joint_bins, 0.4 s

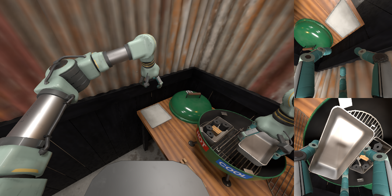R joints 63 92 -56 122 133 -117 40, 318 -469 216, 0 0 -100, 87 50 0, 91, tips 0 -71 146, 34 29 146, -34 29 146. L joints 99 11 -80 80 111 -103 30, 609 -35 334, 39 -17 -91, -25 93 -28, 67, tips 0 42 147, 36 -21 147, -36 -21 146. Torso joints 338. Base. Head 0 40. Camera 110 -3 640, 76 0 -65, 0 -100 0

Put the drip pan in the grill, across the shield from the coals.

109 130 109 127 87 175 103 137 128 128 128 128 128 128 128 128 128 128 128 128 128 128 128 128 121 128 128 128 128 128 128 128 128 128 128 128 128 128 128 128
